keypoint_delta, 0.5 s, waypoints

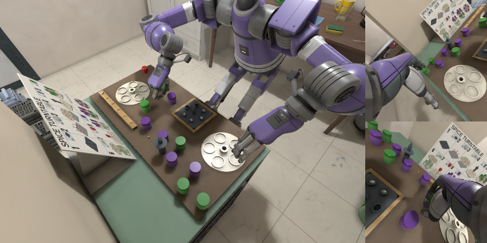R -107 568 587, 0 100 0, -62 0 -78, 2, tips 18 34 106, 19 57 108, 7 45 64, -10 42 57. L 187 450 268, 0 100 0, 93 0 36, 96, tips 15 12 123, 21 -106 124, 4 -106 125, -13 -107 122. Base. Camera 652, -2 79 62, 100 3 0

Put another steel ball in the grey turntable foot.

R599502496504499494503500508t500503499i501496498m500500500r500500500 L500500500 B500500500
